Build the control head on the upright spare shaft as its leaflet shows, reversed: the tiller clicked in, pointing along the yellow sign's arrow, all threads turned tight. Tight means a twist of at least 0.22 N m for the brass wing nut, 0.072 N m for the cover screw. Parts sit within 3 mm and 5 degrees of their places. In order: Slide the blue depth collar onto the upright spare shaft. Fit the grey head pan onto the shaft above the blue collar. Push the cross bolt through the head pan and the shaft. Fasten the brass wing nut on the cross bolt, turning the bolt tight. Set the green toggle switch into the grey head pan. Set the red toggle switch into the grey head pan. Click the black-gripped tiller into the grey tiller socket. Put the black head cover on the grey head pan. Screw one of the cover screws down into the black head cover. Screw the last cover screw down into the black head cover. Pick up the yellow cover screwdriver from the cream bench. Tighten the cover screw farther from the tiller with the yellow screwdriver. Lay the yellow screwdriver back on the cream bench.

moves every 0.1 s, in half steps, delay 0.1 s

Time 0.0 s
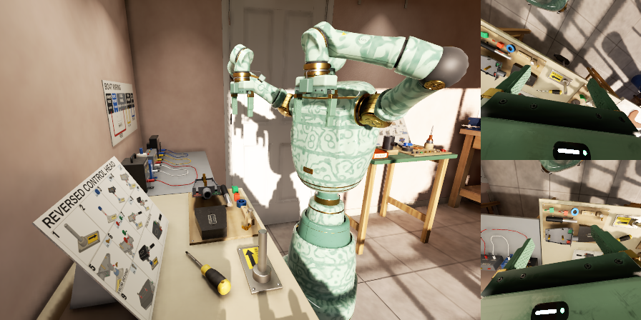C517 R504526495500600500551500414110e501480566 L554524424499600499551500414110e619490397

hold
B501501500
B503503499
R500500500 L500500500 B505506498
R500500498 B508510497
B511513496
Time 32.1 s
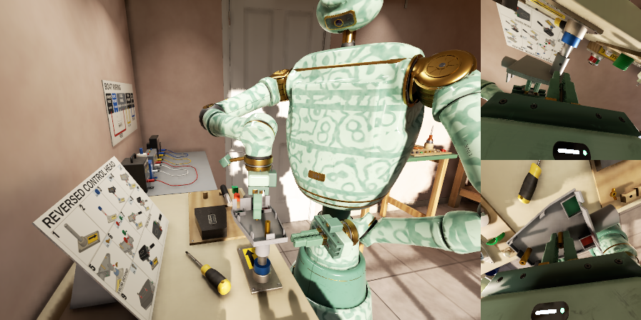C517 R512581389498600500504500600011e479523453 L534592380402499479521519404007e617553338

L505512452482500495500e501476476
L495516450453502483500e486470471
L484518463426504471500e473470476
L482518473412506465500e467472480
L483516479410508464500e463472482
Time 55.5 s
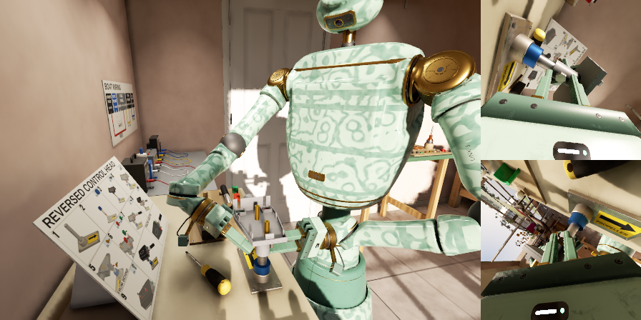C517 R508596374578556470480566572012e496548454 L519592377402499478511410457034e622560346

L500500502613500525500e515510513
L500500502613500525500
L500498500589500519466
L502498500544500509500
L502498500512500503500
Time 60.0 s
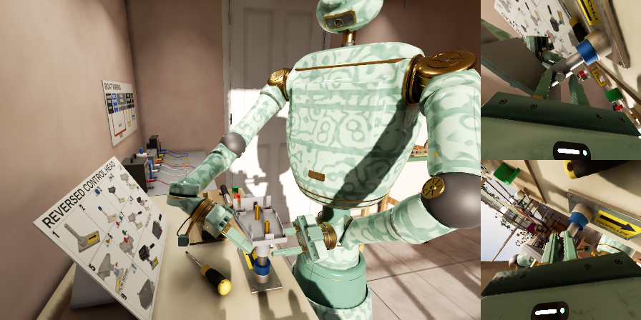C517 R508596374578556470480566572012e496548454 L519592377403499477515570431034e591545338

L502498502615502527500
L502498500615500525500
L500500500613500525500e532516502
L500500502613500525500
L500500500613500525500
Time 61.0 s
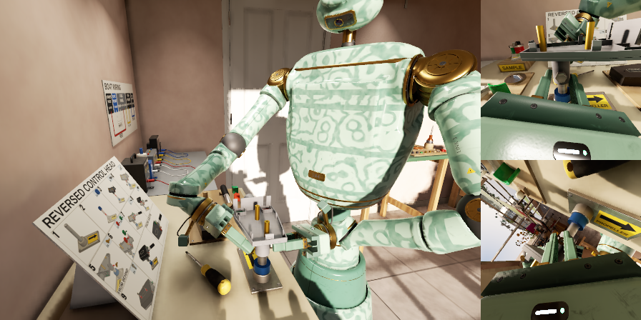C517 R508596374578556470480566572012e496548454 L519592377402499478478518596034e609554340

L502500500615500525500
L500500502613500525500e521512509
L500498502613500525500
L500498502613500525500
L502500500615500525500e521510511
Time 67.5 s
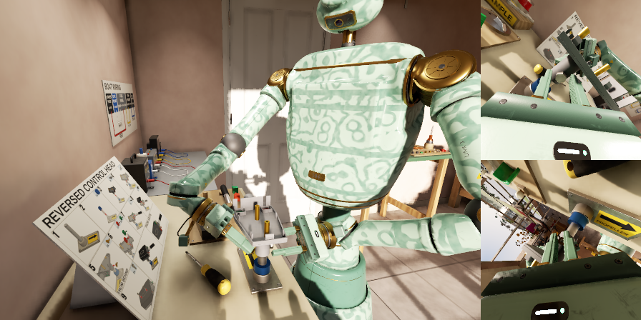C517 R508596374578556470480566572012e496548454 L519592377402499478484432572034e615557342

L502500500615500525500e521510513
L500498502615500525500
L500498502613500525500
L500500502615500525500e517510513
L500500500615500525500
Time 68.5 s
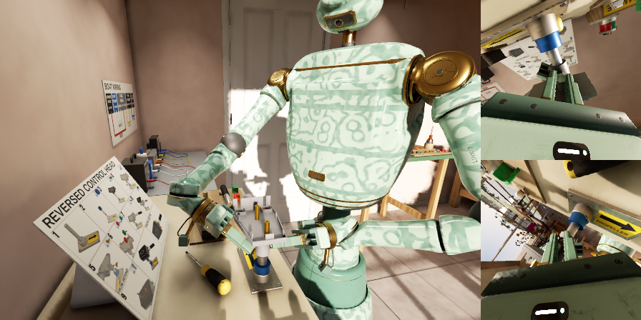C517 R508596374578556471480566572012e496548454 L519592377402499478519446418018e625562349

L500500500453500489500e489494489
L500500500409500480500
L500500500391500475500
L500500500385500475500e479488485
L500500500385500475500
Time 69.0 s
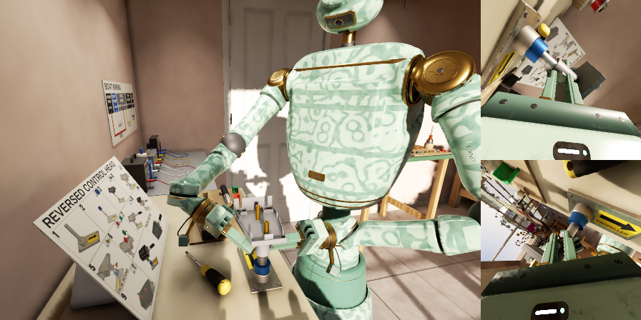C517 R508596374578555470480566572012e496548454 L519592377402499478510409459018e622560347

L500500500385500475500
L500500500385500475500e479488485
L500500498385500475500
L500500498385500475500
L500500500385500475500e475486484
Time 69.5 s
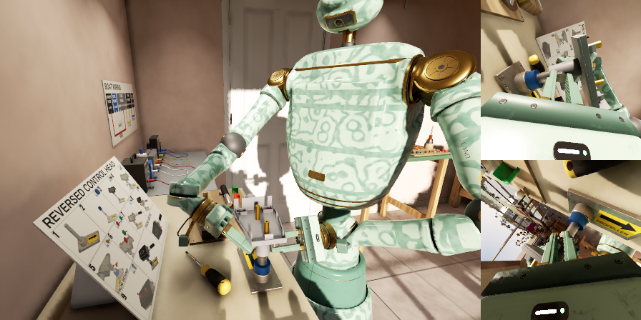C517 R508596374578555470480566572012e496548454 L519592377403499478488421559018e616557343

L500498500385500473500
L500498500387500473500
L500498500385500475500e471486488
L500498500385500475500
L500498500385502475500
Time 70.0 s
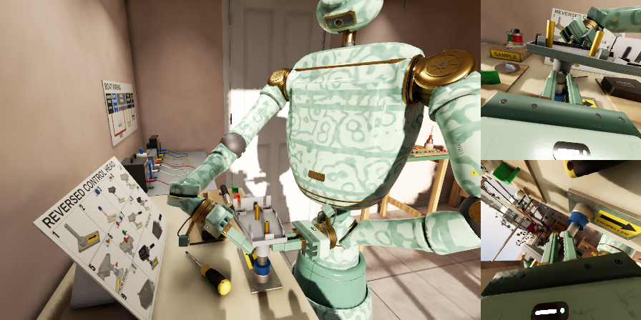C517 R509596374578555470480566572012e496548454 L519592377403499477478517596018e609554340

L500498500385502475500e466482492
L500500500385500475500
L500500500385500475500
L500500500385500475500e464482494
L500500500387500475500
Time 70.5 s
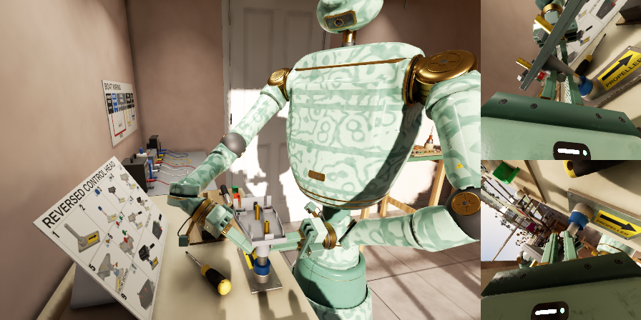C517 R509596374578555470480566572012e496548454 L519592377403499477492596528018e601550338

L500500500387500473500
L500500500385500473500e460478498
L500500500385500473500
L500500500395500476500
L500500498435500484500
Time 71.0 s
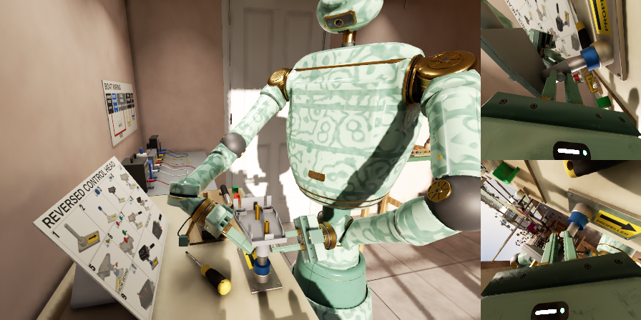C517 R509596374578555471480566572012e496548454 L519592377403498478515570430018e591545338

L500500498476500495500
hold
hold
L500500498500500500516
hold
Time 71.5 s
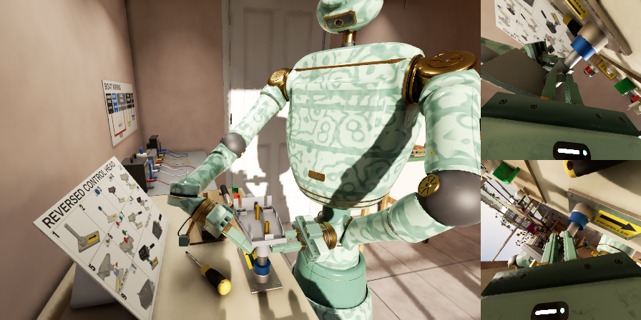C517 R509596374578555470480566572012e496548454 L519592377402498478519545413018e588544338

hold
hold
L500500502528500506500
L500500502571500514500
L500500502603500522500e532516498
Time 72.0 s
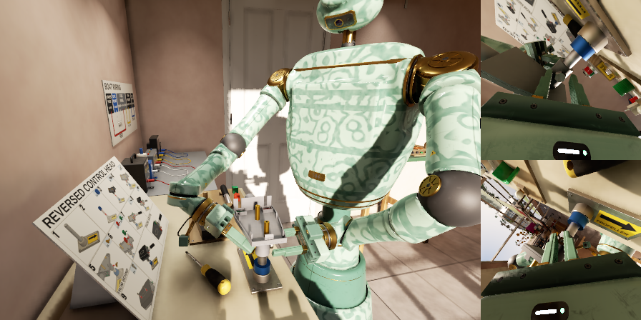C517 R509596374578555471480566572012e496548454 L519592377402499478518552416034e589544338

L500500500613500525500
L500498500615500525500
L502498500615500525500
L502500502615500527500e534516504
L500500502613500527500
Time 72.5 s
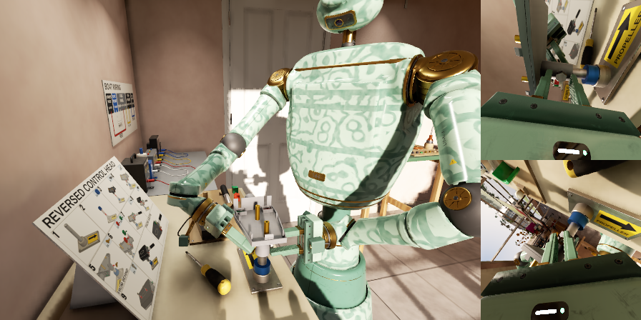C517 R509596374578555471480566572012e496548454 L519592377403499478499600502034e599549338

L498500500613500525500
L500500500613500525500
L502498500613500525500e528514506
L500500502613500525500
L500500502615500525500
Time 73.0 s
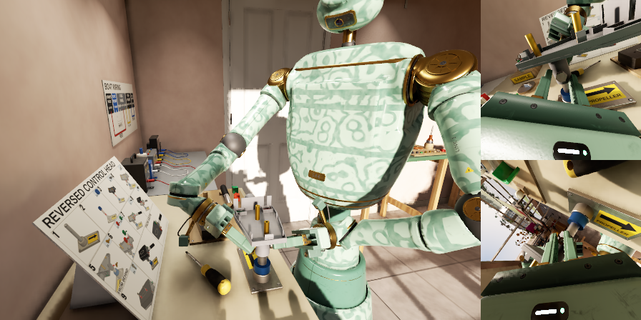C517 R509596374578555471480566572012e496548454 L519592377403499478480545587034e608553339

L500500500613500525500e525512510
L500498500613500527500
L500498500615500527500
L500500502615500525500e523510509
L500500502615500525500
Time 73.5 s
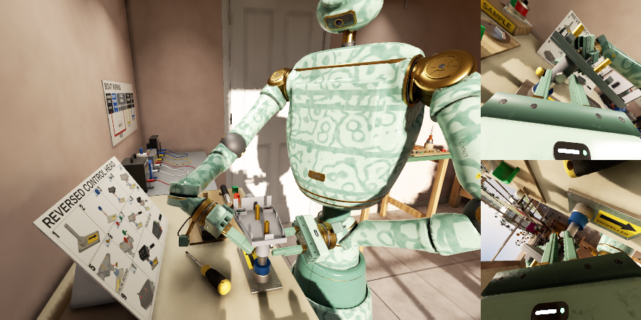C517 R509596374578555471480566572012e496548454 L519592377403499478483441579034e615557342

L500500500613500525500
L502500500613500525500e521508511
L500500500613500525500
L500500502615500525500
L500500502615502525500e517508511
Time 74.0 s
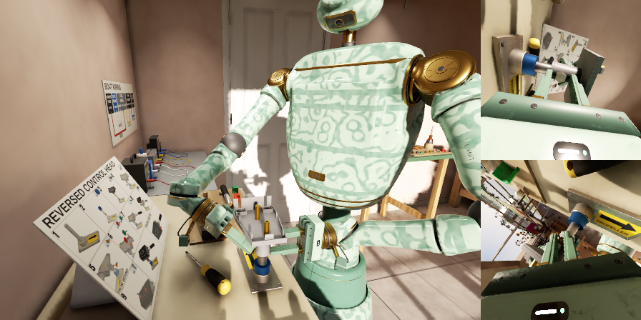C517 R509596374578555471480566572012e496548454 L519592377403499478504401486034e621560346

L500498500615502525500
L500500500587500519466
L500500500544500509500
hold
L500498500500500500500
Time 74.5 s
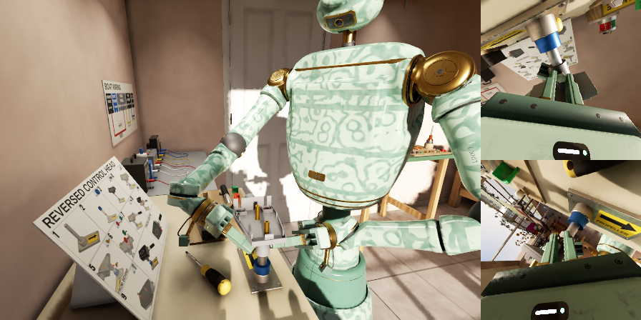C517 R509596374578556471480566572012e496548454 L519592377402499478519446418018e625562349

L500498500474500494500
L500498500429500486500e485494489
L500500500397500478500
L500500500387500475500
L500500500385500475500e479490487
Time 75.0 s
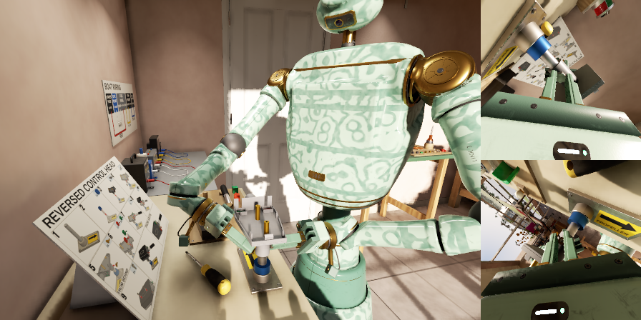C517 R509596374578555471480566572012e496548454 L519592377402499478512414450018e623560347

L500500500385500475500
L500500500385500475500
L500500500385500475500e475490486
L500500500385500475500
L500500500387500475500
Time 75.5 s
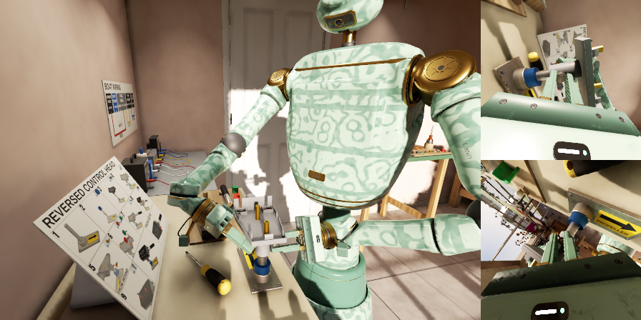C517 R509596374578555471480566572012e496548454 L519592377403499478489415551018e617558343

L500500500385500475500e475486486
L500500500385500475500
L500500500385500475500
L500500498385500475500e471484488
L500500498385500473500
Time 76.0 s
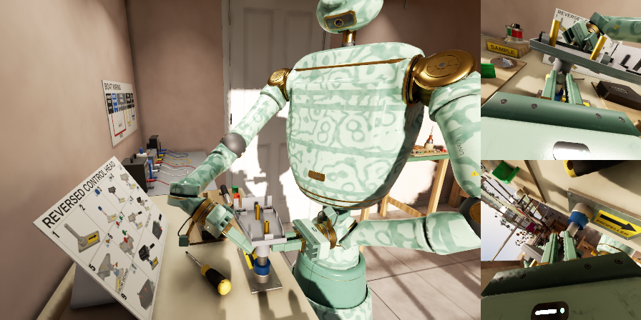C517 R509596374578555471480566572012e496548454 L519592377403499477477507597018e611555341

L500500498387500473500
L500500500387500475500
L500500500385500475500e464482492
L500500498385500475500
L500500498385500473500
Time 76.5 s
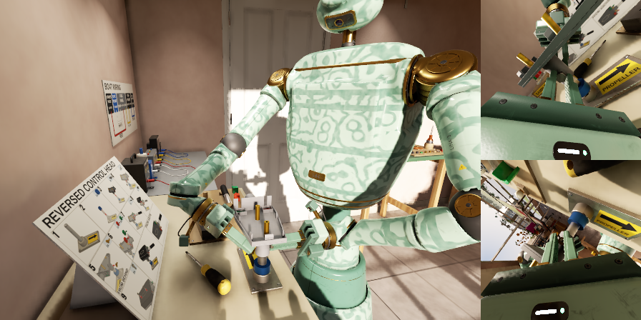C517 R509596374578555471480566572012e496548454 L519592377403498477490591539018e602551338

L500500498385500473500e462480496
L500500498387500475500
L500500498387500475500
L500500498387500475500
L500500498411500481500
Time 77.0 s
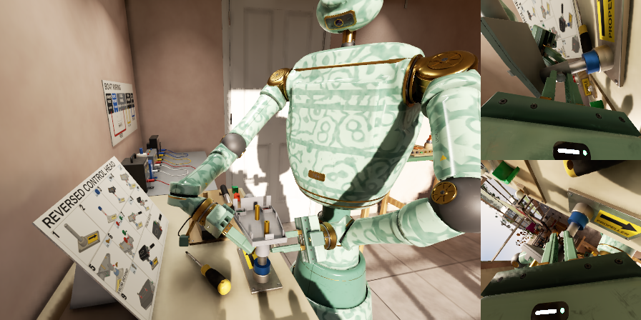C517 R509596374578555470480566572012e496548454 L519592377402498478512578439018e593546338

L500500498457498489500
hold
hold
L500500498500500500516
Le494498502
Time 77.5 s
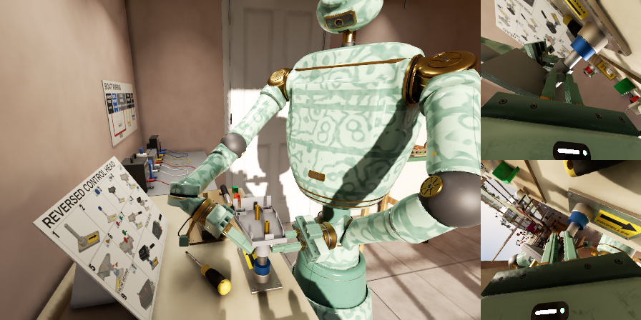C517 R509596374578555470480566572012e496548454 L519592377402499478519546413018e589544338

hold
hold
L500498502510498501500
L500500502549500511500
L500500500591500520500
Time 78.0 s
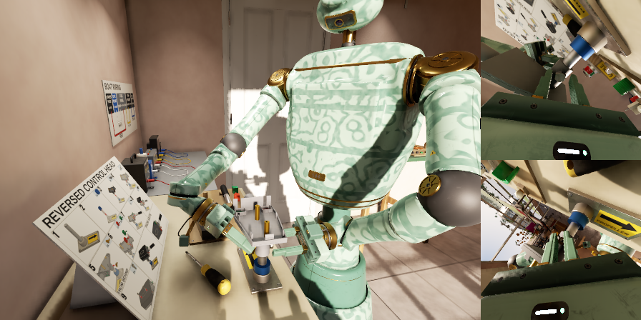C517 R509596374578555471480566572012e496548454 L519592377402499478519548414034e588544338

L500500500611500525500
L500498502613500525500e536518500
L500500502615500525500
L500500500615500525500
L500500500613500527500e534516504
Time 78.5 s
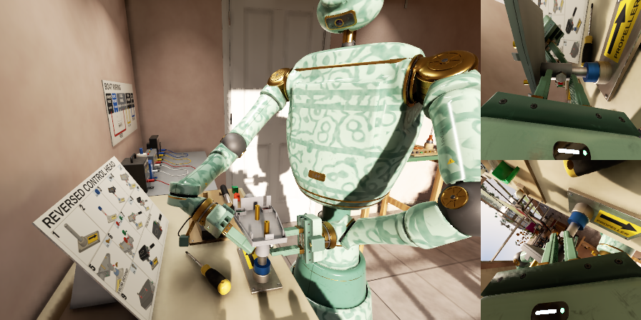C517 R509596374578555471480566572012e496548454 L519592377403499477501600492034e598549338

L500500500613500527500
L500500502615500525500
L500500500613500525500e530514506
L500498500613500527500
L500500502613500525500
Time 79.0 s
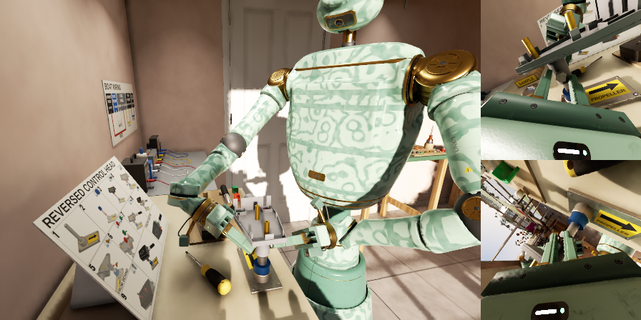C517 R509596374578555471480566572012e496548454 L519592377403499477480553582034e607553339

L500500500615500525500e526512508
L500500500615500525500
L500498502615500527500
L500500502613500525500e523510511
L500500500613500525500
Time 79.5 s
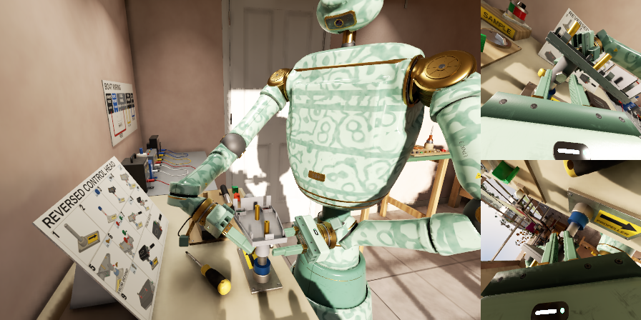C517 R509596374578555471480566572012e496548454 L519592377403499478481450584034e615557342

L500500500615500525500
L500500500615500525500e521510511
L500500500613500525500
L500498502615500525500
L500500502615500525500e517508513
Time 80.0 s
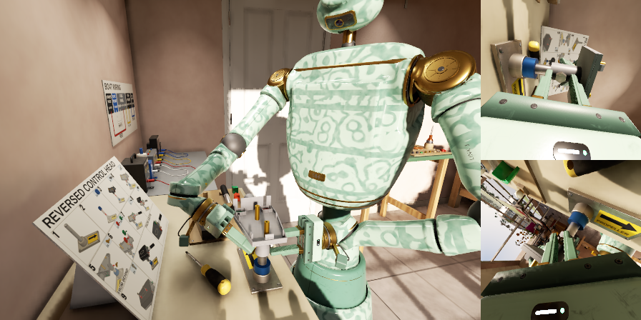C517 R509596374578555471480566572012e496548454 L519592377402499478502400496034e621559346

L500500500615500525500
L500500500605500522466
L500500500567500514500
hold
L500500502504500502500
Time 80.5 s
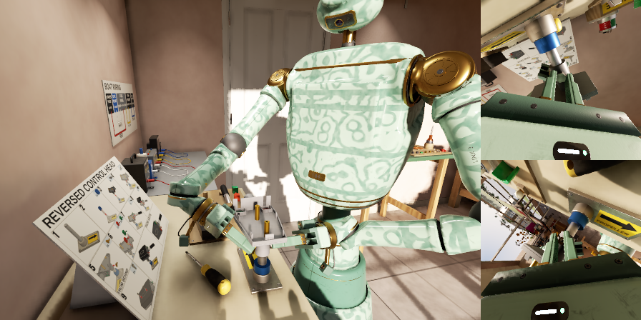C517 R509596374578555471480566572012e496548454 L519592377402499478519445419018e625562349

L500500502492500500500
L500500502453500489500e487494489
L500500500411500481500
L500500500391500475500
L500500500387500475500e481490485
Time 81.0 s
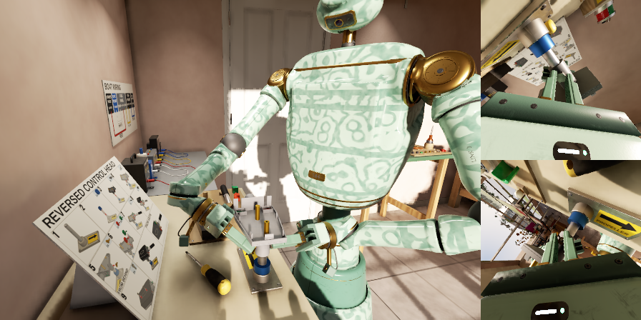C517 R509596374578555471480566572012e496548454 L519592377403499478515421440018e623561348

L500500500387500475500
L500500500387500475500
L500500500385500475500e479488485
L500500500387500475500
L500500500387500475500
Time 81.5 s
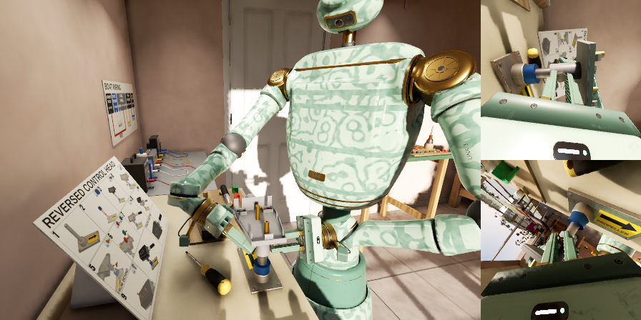C517 R509596374578555471480566572012e496548454 L519592377402499478492409540018e618558344

L500500500387500475500e475486486
L500500500387500475500
L500500498387500475500
L500500498387500475500e473486488
L500500498387500475500
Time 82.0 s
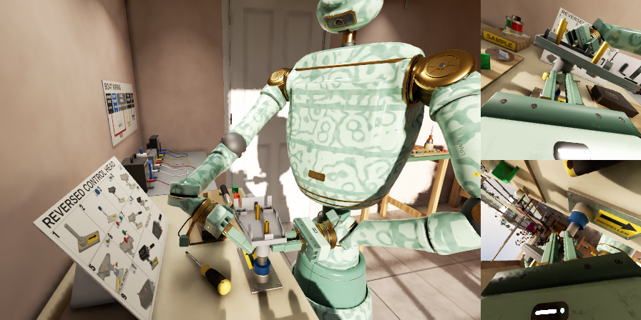C517 R509596374578555471480566572012e496548454 L519592377403499478478492597018e612555341

L500500500387500475500
L500500498387500475500e469486490
L500500498387500475500
L500500498387500475500
L500500498387500475500e464482496
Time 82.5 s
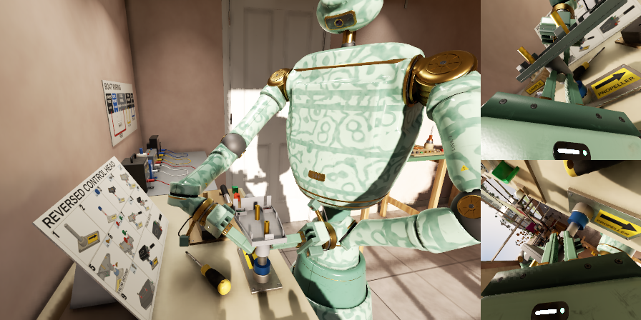C517 R509596374578555471480566572012e496548454 L519592377402498478487584552018e604551338

L500500498387498475500
L500500498387498475500
L500500498387500475500
L500500498385500473500e458478499
L498500498391500475500
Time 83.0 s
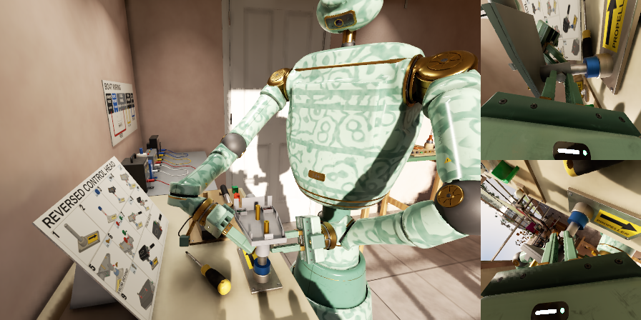C517 R509596374578555471480566572012e496548454 L519592377402498478509588453019e595547338

L498502500431498484500
L498502500474498494500
hold
hold
R494498498500500500510
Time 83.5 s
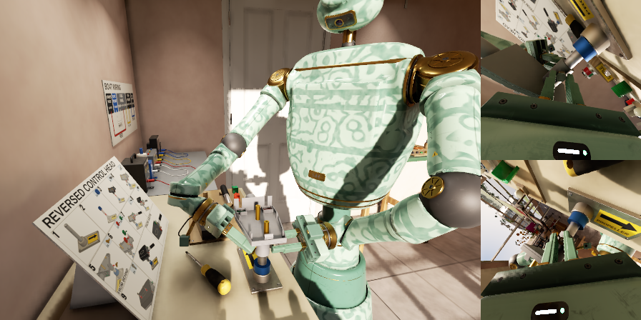C517 R509596374578555471480566572012e496548454 L519592377402498478518551416020e589545338

R494498498500500500508
hold
hold
R492494505 L498502498502500498510
R475484513 L498502498502500498508
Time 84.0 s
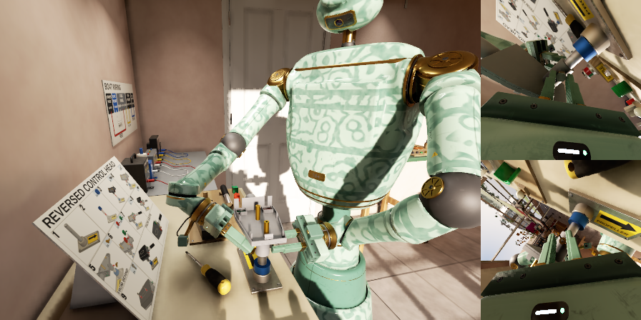C517 R508596374578555471480566572020e496548453 L519592377402498478518551416020e589545338

R462480530 L514498503502500494500
R463486550e471500550 L543492513503500488500
R466494572e470508572 L557494518508500468500e512474473
R469500588e475510585 L547502521518500437500e464428468
R468502598 L539508520531496416500e430394472
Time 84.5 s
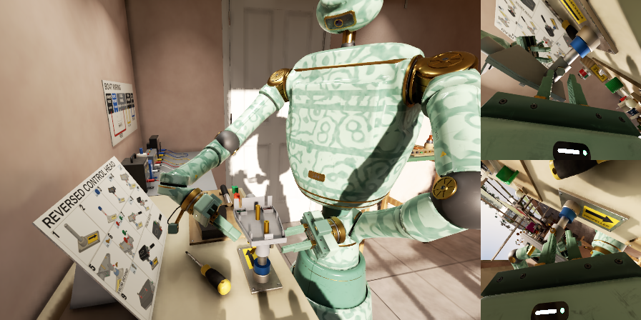C517 R500592384578556470480566572020e490548463 L526592378403511478524551418028e592542334

R472504602 L535508524541488414500e427388481
R478506605510506503500 L534504526549476419500e442398490
R482506603524514507500 L530500528553462425500e460414496
R484506601541526513505 L524496530552450433500e466428504
R484510599557540518500 L518494529546440439500
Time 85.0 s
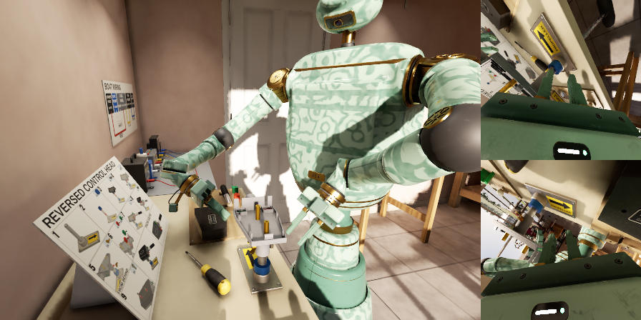C517 R492593412574560471482560578020e485548490 L536594384441579485572544446028e577516329

R482510599565550522504 L516494529540432440500
R482510595563556526500 L512492533533424446500
R482508593558562530504 L506490534525416457497
R482508595552566531500 L500488534516408473500
R482508595546568533500 L498490534509406487500
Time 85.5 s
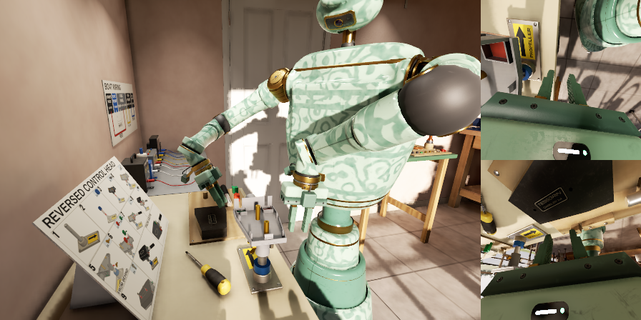C517 R487596438545587483519509598033e482535516 L540592392493600497598508516025e568505334

R484510595540570537500 L496492532502404496500
R486512597534568536500 L492492532500402500500
R488514601524562534500 L490494531500402500500
R490516592516546525503 L490494531500402500497
R494518572509524515500 L490494531500404502500
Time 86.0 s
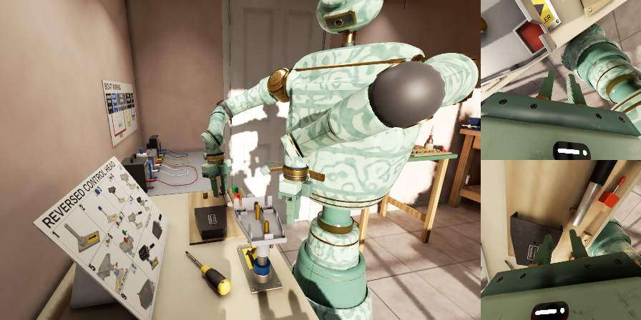C517 R483599465507600498574497568033e486521534 L538590401500600499548501588025e561504340

R497516546504510506500 L488494533500402502500
R501506520 L486494537500402500500
L473492550500418500500
L454490567500448500500
L430492566500474500497
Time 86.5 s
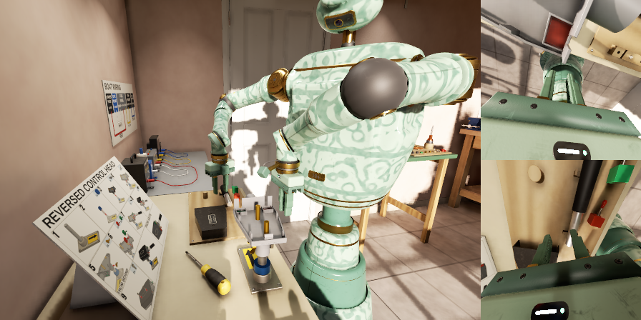C517 R482601475500600501581500559036e489515539 L534589411500600499464500593022e553501350

R500500500 L411498547500490500497
L410504525
L423510511
L448510505
hold
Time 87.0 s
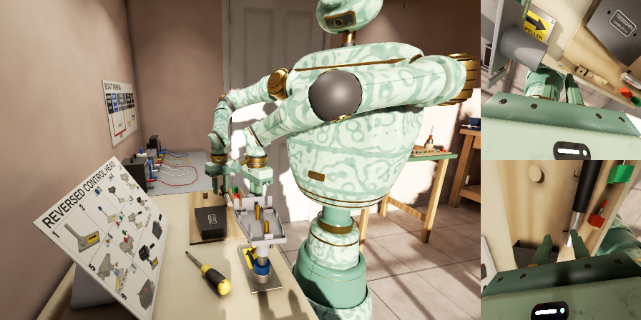C517 R482602475500600501581499559036e489515539 L513589422501600499453501588019e546505365

L494500498
L500500498500500502500
hold
hold
hold
